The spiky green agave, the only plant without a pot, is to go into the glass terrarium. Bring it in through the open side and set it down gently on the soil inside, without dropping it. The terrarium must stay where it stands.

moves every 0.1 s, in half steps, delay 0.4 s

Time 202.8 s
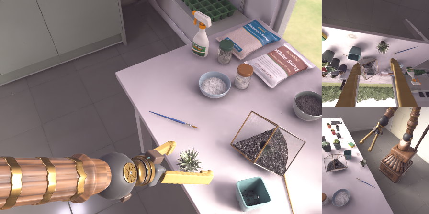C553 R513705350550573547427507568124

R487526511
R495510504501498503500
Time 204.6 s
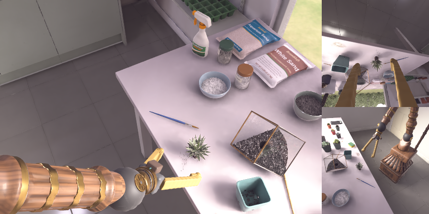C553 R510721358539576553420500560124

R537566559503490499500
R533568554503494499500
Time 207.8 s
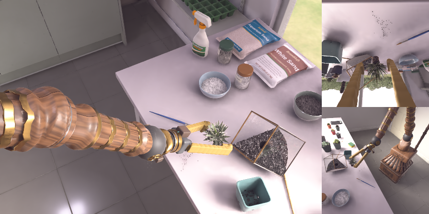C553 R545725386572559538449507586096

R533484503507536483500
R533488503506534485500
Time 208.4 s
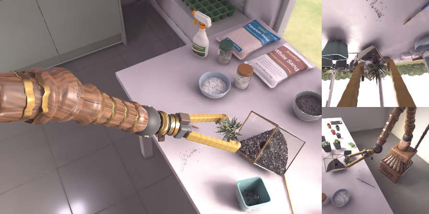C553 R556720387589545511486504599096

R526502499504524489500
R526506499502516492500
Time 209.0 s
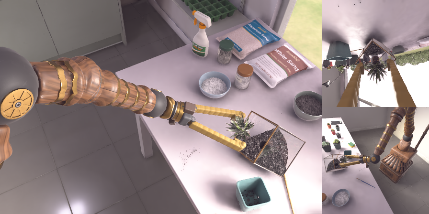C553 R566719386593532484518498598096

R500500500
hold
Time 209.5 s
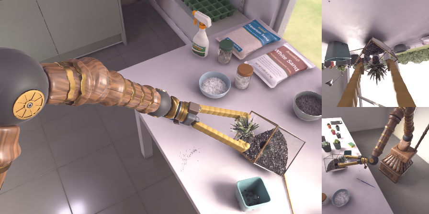C553 R568720386593532483518497598096

R543524493
R544528491
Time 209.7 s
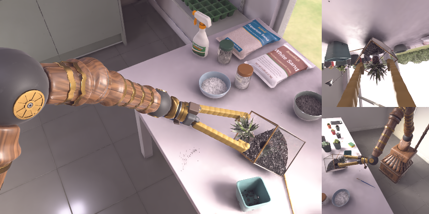C553 R569721386593532483518497598096

R541526494
R535518495502498501500
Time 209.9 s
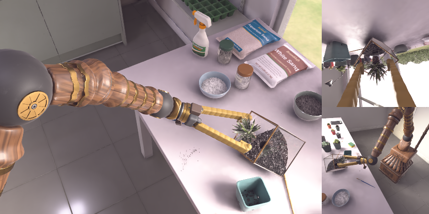C553 R572722385593532483519497598096

R528512496501500503500
R518510497500500504500
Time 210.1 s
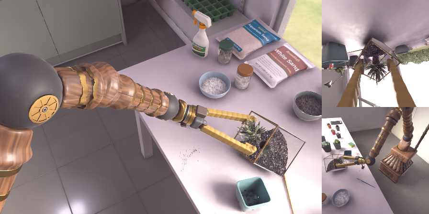C553 R577726385593532483519497598096

R507508500500500507500
R504506500502500513500
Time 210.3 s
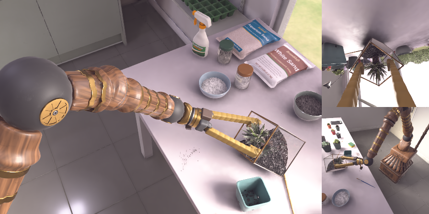C553 R581728384593532483518497598096

R504502500503500518500
R503500499503500523500
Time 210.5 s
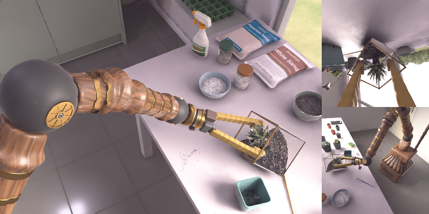C553 R583729384593534483519497598096

R501502498501498522500
R503500499503498515500
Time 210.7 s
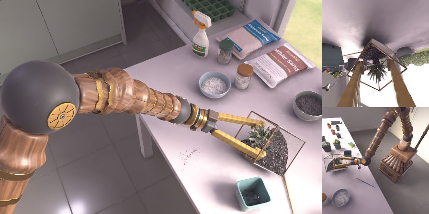C553 R584730384591537483519498598096

R502498501502500508500
hold
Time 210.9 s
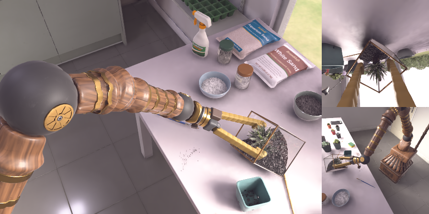C553 R584730384588545484519498598096

hold
hold
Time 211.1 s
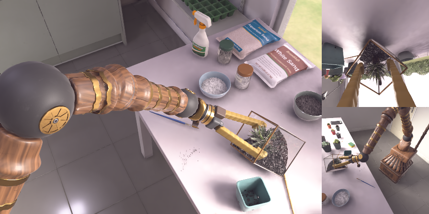C553 R585731384585550485519499598096

hold
hold
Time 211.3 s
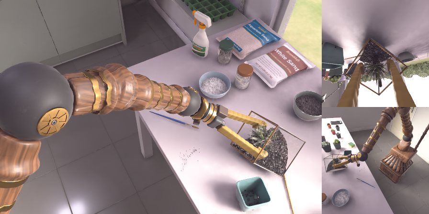C553 R585730384584551484519499598096

hold
hold
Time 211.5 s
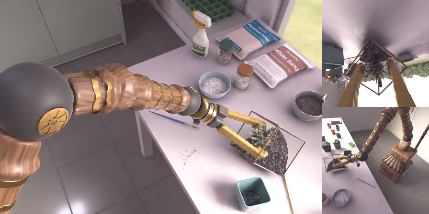C553 R585730384584551484519499598096

R498500499501500503500
R501502498502500513500
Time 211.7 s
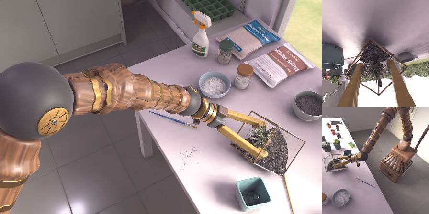C553 R585730384584551484519499598096

R504502498502500520500
R505502499502500520500
R507506500502500520500
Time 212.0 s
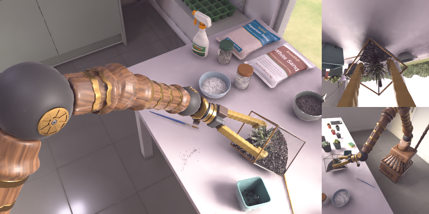C553 R585730384584552484519499598096

R507508500503500518500
R507508500503500515500
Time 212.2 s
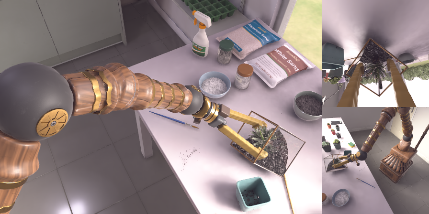C553 R585731384580558485519499598096

R506506501502500513500
R505508499502500513500
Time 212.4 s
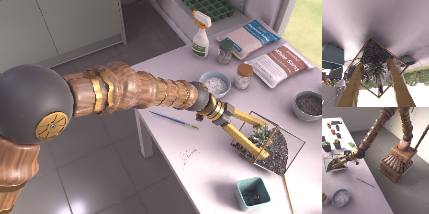C553 R586731384576564485519500598096

R505508499503500511500
R505510499502500508500
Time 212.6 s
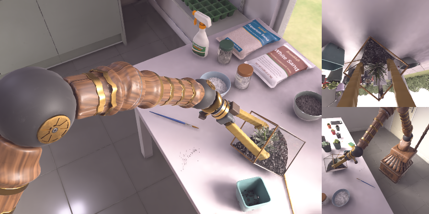C553 R586732383572568486519500598096

R503510499501500505500
R502508501
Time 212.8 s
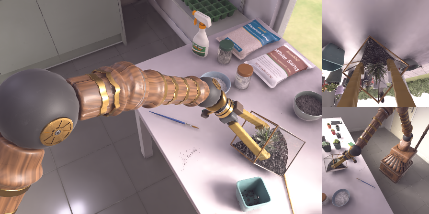C553 R587733383568572486519501598096

R502508501501500503500
R502508501
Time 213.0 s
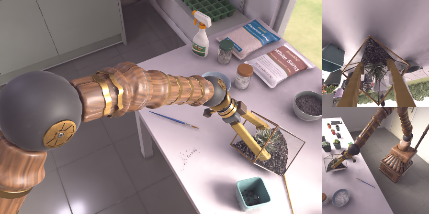C553 R587735383566574486519501598096

R500508500
hold
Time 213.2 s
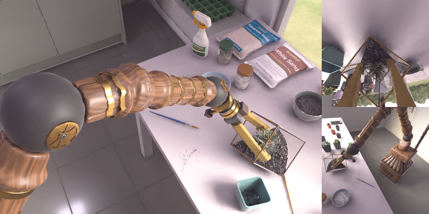C553 R588736383565575487519501598096

R500502500
hold
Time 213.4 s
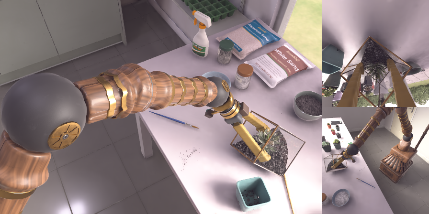C553 R588737383564576487520501598096

hold
hold
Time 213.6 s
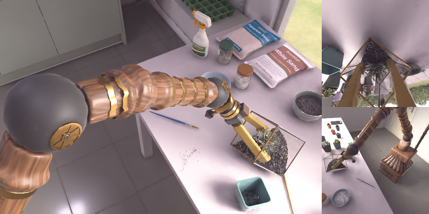C553 R588737383564576487520501598096

hold
hold
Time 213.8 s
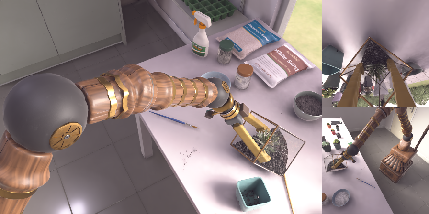C553 R588737383564576487519501598096

hold
R500500500500500500510
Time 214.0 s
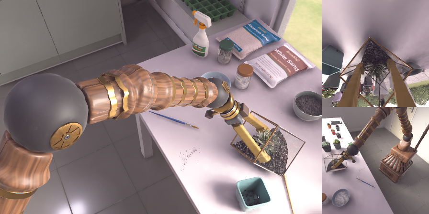C553 R588737383564576487519501598096

R500500500500500500505
hold
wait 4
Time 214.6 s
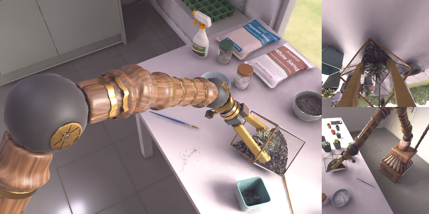C553 R588737383564576487519501598096

R493492500
R485482503
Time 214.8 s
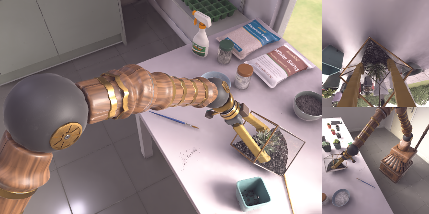C553 R588738383564576487519501598101

R475470506
R465462508
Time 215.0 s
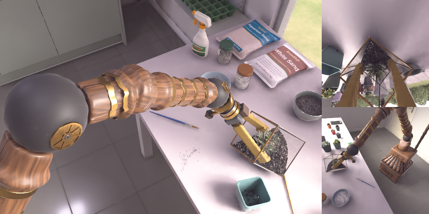C553 R588738383564576487519501598101

R456452509
R446444510
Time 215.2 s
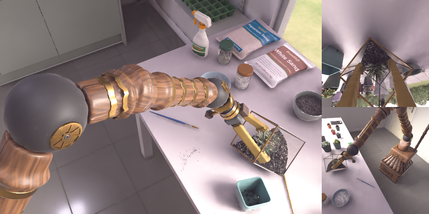C553 R587737383564576487519501598101

R438434515
R434428514499500502523
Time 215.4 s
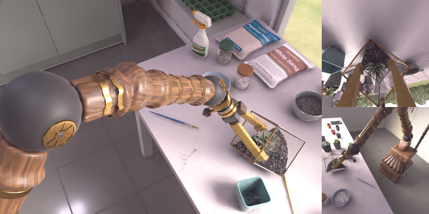C553 R584733384564576487519501598101

R435430513
R438434515
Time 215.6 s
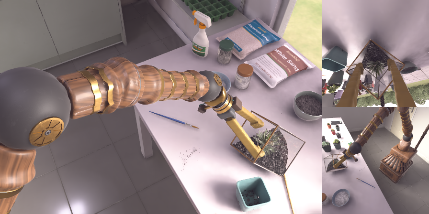C553 R579727385564575487519501598101

R450446510
R461460507
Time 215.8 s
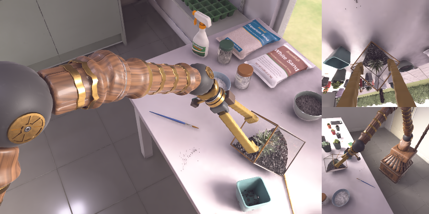C553 R572720387564575487519501598101

R476476505
R492490502
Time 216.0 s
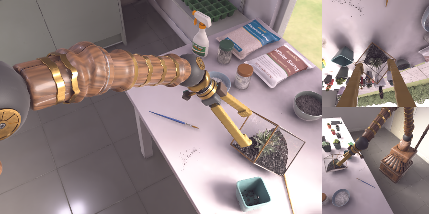C553 R564713389564575487519501598101

hold
hold
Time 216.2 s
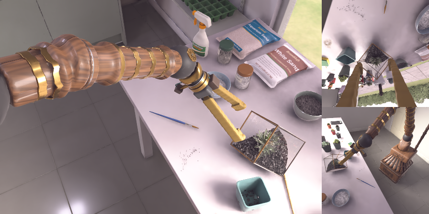C553 R559707390564576487519501598114

hold
hold
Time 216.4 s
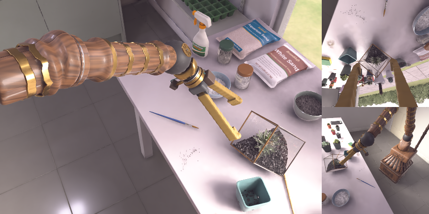C553 R557705390564576487519501598124

hold
hold
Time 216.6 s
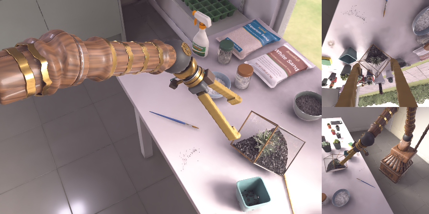C553 R557705390564576487519501598124

hold
hold
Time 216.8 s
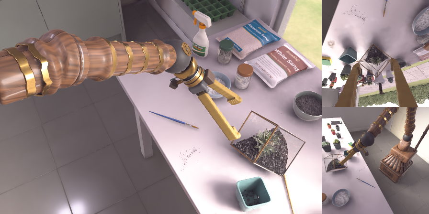C553 R557705390564576487519501598124

hold
hold
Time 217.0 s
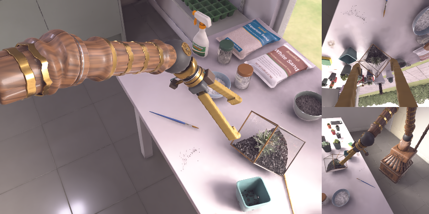C553 R557705390564576487519501598124

hold
hold
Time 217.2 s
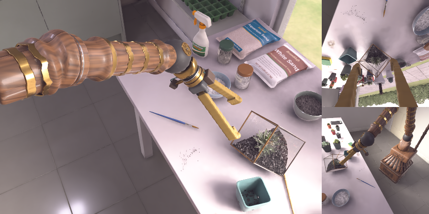C553 R557705390564576487519501598124

done
